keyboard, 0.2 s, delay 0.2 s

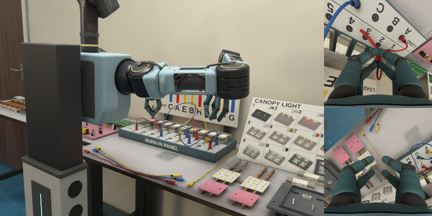R 207 270 1103, -20 98 -7, -33 0 94, 17, tips 19 -16 131, 19 16 131, -19 17 131, -19 -16 131. L -36 360 1516, 1 98 21, -100 0 5, 0, tips 19 4 131, 19 -6 132, -19 -8 131, -19 7 131. Base. Camera 504, 1 22 98, 100 -3 0

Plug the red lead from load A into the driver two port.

R> x1 L> a1 f7 s11 l1
